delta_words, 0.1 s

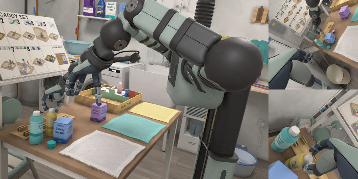R -298 362 913, 0 100 0, -98 0 22, 34, tips 13 17 104, 20 63 105, 6 64 105, -8 34 55. L -107 196 611, 0 100 0, 77 0 -63, 81, tips 13 10 103, 18 -89 104, 3 -89 105, -11 -90 102. Base. Camera 480, 3 25 97, 99 -12 0

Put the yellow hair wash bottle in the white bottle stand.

R down 2 open 1t500498500i501500500m500499500r500499500 L right 0 B500500500
